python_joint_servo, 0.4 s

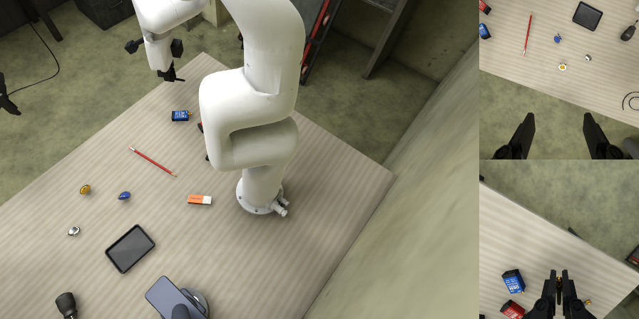R joints -37 10 24 133 -7 39 -37, 494 -426 79, -1 0 -100, 50 -87 0, 8. L joints 18 25 20 81 0 81 -122, 511 -12 251, -17 -6 -98, -36 93 1, 66. Camera -101 -55 757, 31 -37 -88, -76 -65 0
right.servo_j([-0.637, 0.176, 0.420, 2.318, -0.114, 0.673, -0.651])
right.gripper.move(0.008)
left.servo_j([0.320, 0.431, 0.351, 1.421, 0.009, 1.415, -2.130])
left.gripper.move(0.066)

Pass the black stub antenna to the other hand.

right.servo_j([-0.531, 0.110, 0.426, 2.237, -0.010, 0.887, -0.029])
right.gripper.move(0.000)
left.servo_j([0.269, 0.486, 0.307, 1.397, 0.282, 1.555, -1.645])
left.gripper.move(0.021)
